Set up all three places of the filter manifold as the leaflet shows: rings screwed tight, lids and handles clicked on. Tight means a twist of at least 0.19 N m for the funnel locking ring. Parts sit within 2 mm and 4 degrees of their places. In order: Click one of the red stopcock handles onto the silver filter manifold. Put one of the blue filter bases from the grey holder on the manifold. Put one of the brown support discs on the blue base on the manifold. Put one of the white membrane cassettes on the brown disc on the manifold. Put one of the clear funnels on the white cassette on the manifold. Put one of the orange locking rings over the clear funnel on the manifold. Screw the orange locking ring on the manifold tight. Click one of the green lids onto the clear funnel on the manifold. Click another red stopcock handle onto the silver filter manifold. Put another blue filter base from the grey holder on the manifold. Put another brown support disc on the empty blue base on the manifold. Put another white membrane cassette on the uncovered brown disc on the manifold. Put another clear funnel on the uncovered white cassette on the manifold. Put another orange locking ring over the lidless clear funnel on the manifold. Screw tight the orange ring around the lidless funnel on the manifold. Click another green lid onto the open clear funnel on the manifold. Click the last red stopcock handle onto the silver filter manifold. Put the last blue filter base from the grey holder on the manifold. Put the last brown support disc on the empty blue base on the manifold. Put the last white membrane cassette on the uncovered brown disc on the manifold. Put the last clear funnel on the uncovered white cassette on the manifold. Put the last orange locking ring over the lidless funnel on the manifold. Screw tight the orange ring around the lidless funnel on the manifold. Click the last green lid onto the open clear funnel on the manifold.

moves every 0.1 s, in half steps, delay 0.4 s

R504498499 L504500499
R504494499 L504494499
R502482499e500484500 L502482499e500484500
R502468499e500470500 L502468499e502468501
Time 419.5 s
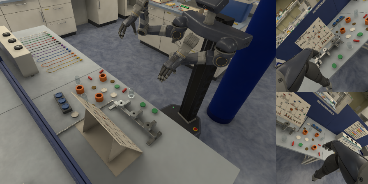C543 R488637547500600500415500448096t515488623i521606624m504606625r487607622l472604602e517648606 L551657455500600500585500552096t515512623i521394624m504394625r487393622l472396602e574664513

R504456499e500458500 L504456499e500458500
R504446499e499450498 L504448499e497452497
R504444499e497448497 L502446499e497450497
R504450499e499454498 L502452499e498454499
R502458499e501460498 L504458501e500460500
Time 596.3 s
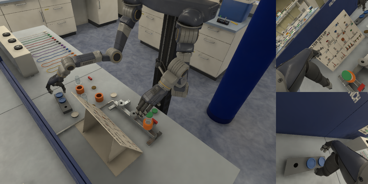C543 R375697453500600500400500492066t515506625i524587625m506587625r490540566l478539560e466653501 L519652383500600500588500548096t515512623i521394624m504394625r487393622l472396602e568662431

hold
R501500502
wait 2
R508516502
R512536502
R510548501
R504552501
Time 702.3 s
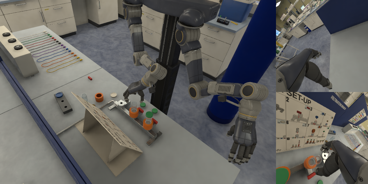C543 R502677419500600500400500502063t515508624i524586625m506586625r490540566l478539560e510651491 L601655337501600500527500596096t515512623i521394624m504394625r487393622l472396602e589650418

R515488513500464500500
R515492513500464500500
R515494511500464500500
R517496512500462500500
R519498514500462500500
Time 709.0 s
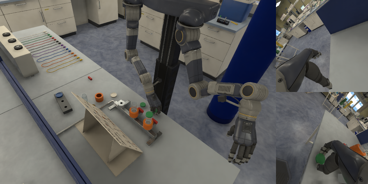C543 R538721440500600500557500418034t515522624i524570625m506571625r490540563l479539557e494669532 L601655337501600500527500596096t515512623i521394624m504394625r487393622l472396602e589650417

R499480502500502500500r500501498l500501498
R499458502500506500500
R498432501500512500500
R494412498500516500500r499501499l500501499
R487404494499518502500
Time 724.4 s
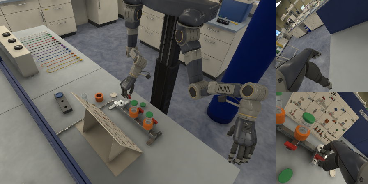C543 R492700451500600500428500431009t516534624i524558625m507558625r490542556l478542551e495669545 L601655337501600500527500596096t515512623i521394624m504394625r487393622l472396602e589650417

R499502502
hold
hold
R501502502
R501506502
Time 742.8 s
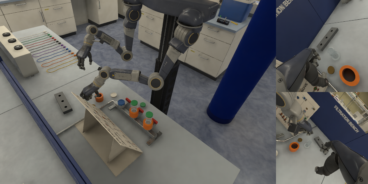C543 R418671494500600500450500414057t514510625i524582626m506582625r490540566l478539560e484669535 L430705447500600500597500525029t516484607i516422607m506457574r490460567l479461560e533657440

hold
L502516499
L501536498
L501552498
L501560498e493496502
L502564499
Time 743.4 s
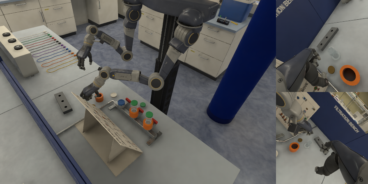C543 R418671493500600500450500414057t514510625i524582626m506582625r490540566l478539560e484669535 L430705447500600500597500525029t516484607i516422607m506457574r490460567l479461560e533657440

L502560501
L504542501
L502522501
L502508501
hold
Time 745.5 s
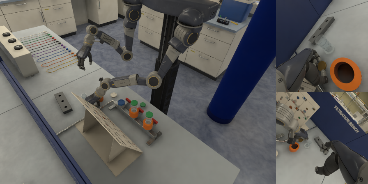C543 R418671493500600500450500414057t514510625i524582626m506582625r490540566l478539560e485669535 L430726446500600500597500525018t517477606i517431608m506456570r490460562l479461557e531656442

L504494501m500500497r499499498l500499498
L504478499500502500500
L506456500500504500500
L515428500500510500500t499495498i501508497m500499499r500499499l500499499
L530408497500514500500
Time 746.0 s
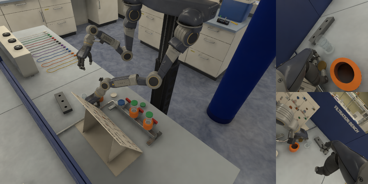C543 R418671493500600500450500414057t514510625i524582626m506582625r490540566l478539560e485669535 L430726447500600500597500525018t517477606i517431608m506456565r490460558l479460553e531656442

L550408494500516500500
L567418493500516500500m500499499r500498499
L584434492501516498500e564522496
L595448491501516498500
L601462491501516498500
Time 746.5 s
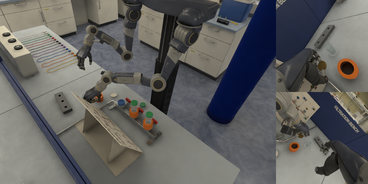C543 R418671493500600500450500414057t514510625i524582626m506582625r490540566l478539560e485669535 L434709446499600500598501518018t517476607i517431608m506456563r490459557l478458551e537658440

L605472490501516498500
L607482491501516498500
L605490490501516498500
L586494493501514498500
L562496496499510498500
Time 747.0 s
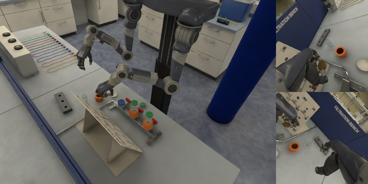C543 R418671493500600500450500414057t514510625i524582626m506582625r490540566l478539560e485669535 L458694443499600500600501503018t517476607i517431608m506455562r490457556l478458551e556665442

L534500498
L511502499501502498500
hold
hold
hold
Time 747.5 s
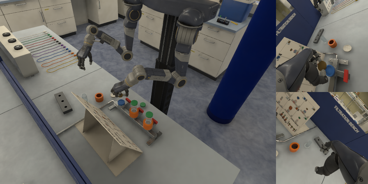C543 R418671493500600500450500414057t514510625i524582626m506582625r490540566l478539560e484669535 L480691441499600499600501491018t517476607i517431608m506455562r490457556l478458551e572669462

hold
hold
L504500501
hold
hold
hold
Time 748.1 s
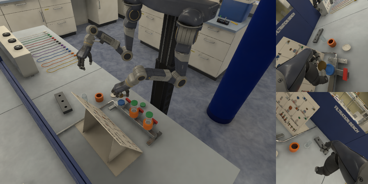C543 R418671493500600500450500414057t514510625i524582626m506582625r490540566l478539560e485669535 L480692441500600500600500491018t517476607i517431608m506455562r490457556l478458551e572669463

L502516499
L501536498
L501548498
L502550499
L502536501
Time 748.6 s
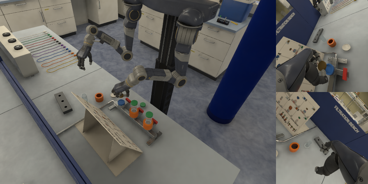C543 R418671493500600500450500414057t514510625i524582626m506582625r490540566l478539560e485669535 L481692441500600500600500491018t517476607i517431608m506455562r490457556l478458551e572669463

L502518501
L504508501
L502504501
L502502501
hold
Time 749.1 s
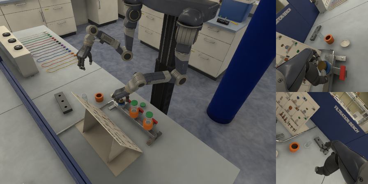C543 R418671493500600500450500414057t514510625i524582626m506582625r490540566l478539560e484669535 L480703441500600500600500491018t517476607i517431608m506455562r490457556l478458551e574669468

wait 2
Lt500498499i501504499
Lt500501500i500501500
L502498501t500502500i500499500
Lt499503500i499497500
Lt499504500i499496500
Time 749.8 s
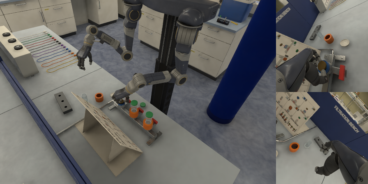C543 R418671493500600500450500414057t514510625i524582626m506582625r490540566l478539560e484669535 L480705441500600500600500491018t517476607i517431608m506455562r490457556l478458551e574669468

Lt499504500i499494500m500501503r500502502l500501501
Lm500502507r500501504l501503503
Lm500502507r500503505l500502505
Lm500501507r500501506l500501503
Lm500500505l500500502
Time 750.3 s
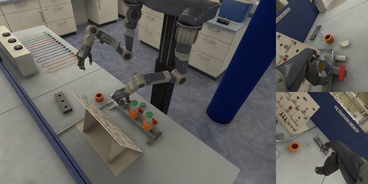C543 R418671493500600500450500414057t514510625i524582626m506582625r490540566l478539560e484669535 L480704441500600500600500491025t516481607i516427608m506455563r490457556l478458551e574669468

Lr500499503l501500502
L502498501r500500502
Lr500500502l500500502
L502496501m500500501l500500502
L502486501
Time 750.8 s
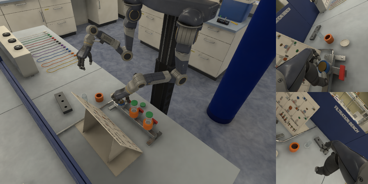C543 R418671493500600500450500414057t514510625i524582626m506582625r490540566l478539560e484669535 L480704441500600500600500491027t516483607i516424608m506457573r490459564l478461556e574669468

L502466501
L502450501
L502444501
L502456501
L503480503
hold
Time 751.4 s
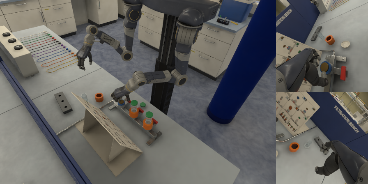C543 R418671493500600500450500414057t514510625i524582626m506582625r490540566l478539560e484669535 L480698440500600500600500491027t516483607i516424608m506457574r490459566l479461559e573669466

L502500501
hold
Lt501500501i500499502
Lt502504508i500493510m500499512
Lt502514516i502482516m499485535
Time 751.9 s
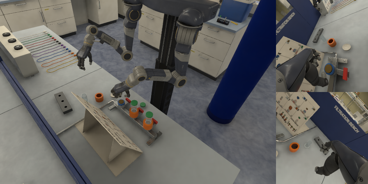C543 R418671493500600500450500414057t514510625i524582626m506582625r490540566l478539560e484669535 L481692441500600500600500491027t516483607i516424608m506457574r490459566l479461559e572669463

Lt499524514i505476512m499463546
Lt500524507i507481505m501443535
Lt500514501i506491500m501454515
Lt499506499m501473501
Li501499500
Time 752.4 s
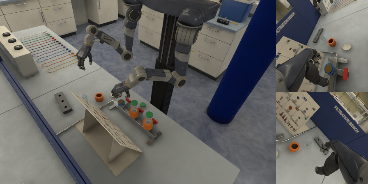C543 R418671493500600500450500414057t514510625i524582626m506582625r490540566l478539560e485669535 L480692440500600500600500491048t518492620i517409623m505450601r490459566l479461559e572669463

Lt498501500
Lm500499500
hold
L499498510500502500500t500488501i500508501m500509500
L489498528500504500500t500487501i500512501m500512500
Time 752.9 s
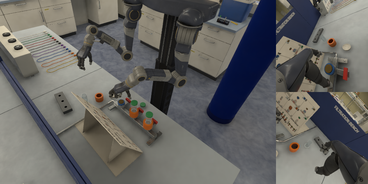C543 R418671493500600500450500414057t514510625i524582626m506582625r490540566l478539560e484669535 L480692440500600500600500491096t516512623i524394624m506394625r490459566l479461559e572669463

L479500550500506500500t500487501i500513500m500512500
L469502574500508500500i500511500m500512500
L461502588499510502500t500494499i500505500m500505500
L459506592499512502500t500497499i500505500m500505500
L460514590500512500500t500496500m500503500
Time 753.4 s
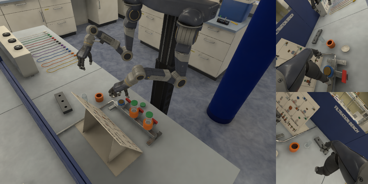C543 R418671493500600500450500414057t514510625i524582626m506582625r490540566l478539560e485669535 L479692445500600500599500489081t515500626i524405625m506404625r490459566l479461559e572669462

L463524587500512500500e461494455
L470532570499510502500t500492500i500504500m500505500r500500498l500500499
L482538545501508502500t500499500i501500500m500501500r500501500l500500501
L493530523i500499500r500500501
L500514506
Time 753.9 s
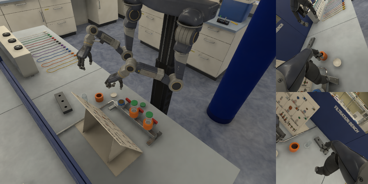C543 R418671493500600500450500414057t514510625i524582626m506582625r490540566l478539560e485669535 L467695469501600499598499478064t515493624i523415625m506414625r490459566l479461559e566669454

hold
Lt500501500
hold
hold
hold
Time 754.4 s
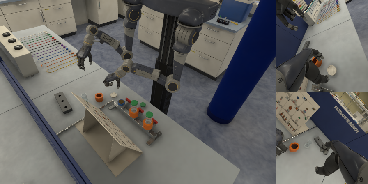C543 R418671493500600500450500414057t514510625i524582626m506582625r490540566l478539560e484669535 L464702477500600500597500474061t515491624i524415625m506415625r490460566l478461560e561668450

L502498501
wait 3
L499516498
L497536497
L498548499
L502556501
L504560501
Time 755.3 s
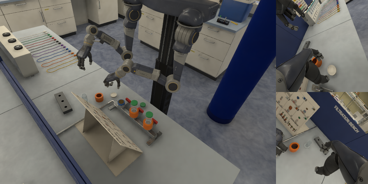C543 R418671493500600500450500414057t514510625i524582626m506582625r490540566l478539560e484669535 L463702477500600500597500474062t515492624i524415625m506415625r490460566l478461560e561668450

L502556501
L502540501
L502522499
L502508499
L502500501
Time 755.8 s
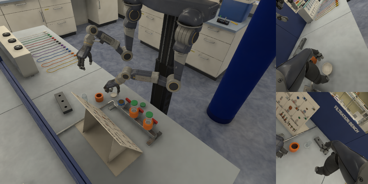C543 R418671493500600500450500414057t514510625i524582626m506582625r490540566l478539560e484669535 L463717477500600500597500474062t515492624i524415625m506415625r490460566l478461560e563668451

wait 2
Lt500492500i500509500m500508500
Lt500488500i500512500m500512500
Lt500488500i500512500m500512500
Lt500490500m500510500
Lt500500499i500501500m501500500
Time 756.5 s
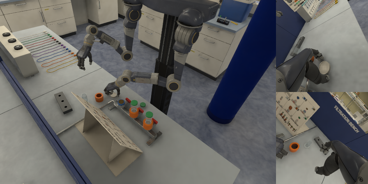C543 R418671493500600500450500414057t514510625i524582626m506582625r490540566l478539560e484669535 L463722477500600500597500474062t515492624i524415625m506415625r490460566l478461560e563669452

Lt501494499i500502500m500501499r500500498l501500498
Lt501490498i499504499m500503498r500500497l501500497
Lt501489499i499505499
Lt501489498i499506498m500505498r500500497l501500497
Lt501487498i499507499m500505499r500500497
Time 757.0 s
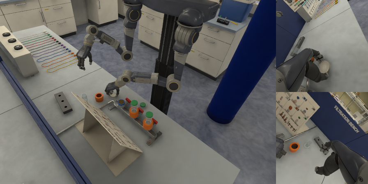C543 R418671493500600500450500414057t514510625i524582626m506582625r490540566l478539560e484669535 L463721477500600500597500474042t515483625i524426626m506426626r490460566l478461560e563669452

Ll500500498
Lt500486498i499509499m500507499r500500497l500500498
Ll500500498
hold
L502490501t501485497r499499498l500499498
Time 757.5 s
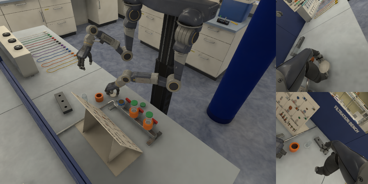C543 R418671493500600500450500414057t514510625i524582626m506582625r490540566l478539560e484669535 L463722477500600500597500474040t515481624i524426625m506427625r490460562l479461556e563669452

L504474499
L506448495500498500500
L507424492500494500500r500499498l500499499
L510412482500492500500
L516412469500492500500
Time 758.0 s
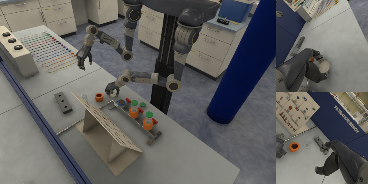C543 R418671493500600500450500414057t514510625i524582626m506582625r490540566l478539560e484669535 L463720477500600500597500474040t515482624i523427625m506427625r490459558l479460553e564669452

L524422457500492500500r500498499l500499499
L530432444501492498500
L535444433499492498500
L539456426498492499500
L540470422500492500500
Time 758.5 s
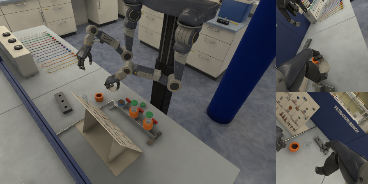C543 R418671493500600500450500414057t514510625i524582626m506582625r490540566l478539560e484669535 L465701472499600500598501479039t515481624i524427626m506427625r490458556l478459551e564669452

L542480419501492498500
L539488426501494498500
L530494442500496500500
L519498466
L510498486
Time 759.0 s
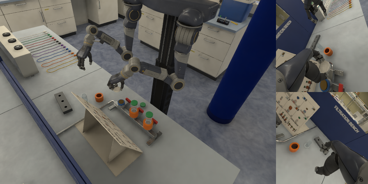C543 R418671493500600500450500414057t514510625i524582626m506582625r490540566l478539560e484669535 L474687454499600500599501487039t515481624i524427626m506427625r490457556l478458551e568669456

L504498499499498498500
hold
L499500502500500500500
L502510501
L502526499
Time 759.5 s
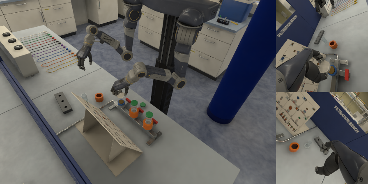C543 R418671493500600500450500414057t514510625i524582626m506582625r490540566l478539560e484669535 L480685440500600500600500490039t515481624i524427626m506427625r490457556l478458551e570669459

L502544499
L502560501
L501556502t502486497
L502534501
L502514501
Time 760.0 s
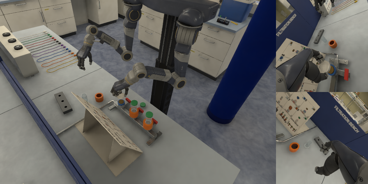C543 R418671493500600500450500414057t514510625i524582626m506582625r490540566l478539560e484669535 L480688440500600500600500491039t515481624i524427626m506427625r490457556l478458551e571669460

L502508501
L502508501
hold
hold
hold
